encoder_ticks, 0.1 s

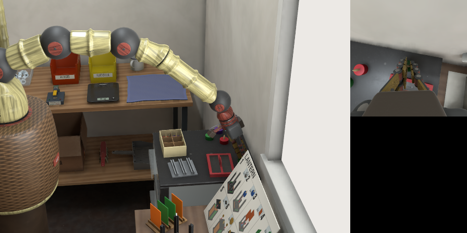R joints -11 69 13 49 14 28 -27, 900 196 44, 35 18 -92, 45 -89 0, 8. Torso joints 414. Camera 864 -1671 1255, -11 86 -49, 99 12 0
1927,2828,2192,2605,2206,2362,1742,8,414

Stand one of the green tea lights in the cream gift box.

1926,2800,2198,2626,2211,2367,1727,9,414
